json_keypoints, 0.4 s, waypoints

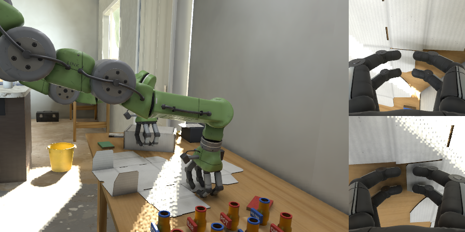R 647 -122 0, -2 20 -98, -10 97 20, 18, tips 18 -16 130, 18 17 131, -18 17 131, -18 -16 130. L 586 205 51, 0 -21 -98, -9 97 -21, 18, tips 18 17 130, 18 -17 131, -18 -17 131, -18 17 131. Base. Camera 214 -852 372, 41 90 -17, 91 -40 6
{"right": {"points": [648.5, -146.6, 117.7, 648.4, -140.7, -3.6, 644.6, -104.1, 4.0], "thumb": [18.5, -16.3, 129.8], "index": [18.4, 17.3, 130.7], "middle": [-18.4, 17.1, 130.6], "ring": [-18.4, -16.3, 129.9]}, "left": {"points": [585.4, 230.0, 168.7, 584.3, 223.1, 47.4, 587.7, 186.0, 55.4], "thumb": [18.4, 16.9, 130.4], "index": [18.4, -17.1, 130.9], "middle": [-18.4, -17.0, 130.8], "ring": [-18.4, 17.0, 131.0]}, "base": [0.0, 0.0, 0.000]}

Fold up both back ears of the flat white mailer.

{"right": {"points": [647.7, -146.3, 114.8, 647.3, -140.4, -6.6, 643.4, -103.0, 1.3], "thumb": [18.5, -17.1, 131.9], "index": [18.4, 18.0, 130.7], "middle": [-18.4, 17.0, 130.7], "ring": [-18.4, -16.7, 131.1]}, "left": {"points": [611.7, 238.3, 123.0, 612.3, 231.6, 1.8, 615.7, 195.2, 9.6], "thumb": [18.4, 16.6, 131.0], "index": [18.4, -16.9, 130.7], "middle": [-18.4, -16.9, 130.7], "ring": [-18.4, 16.9, 131.0]}}
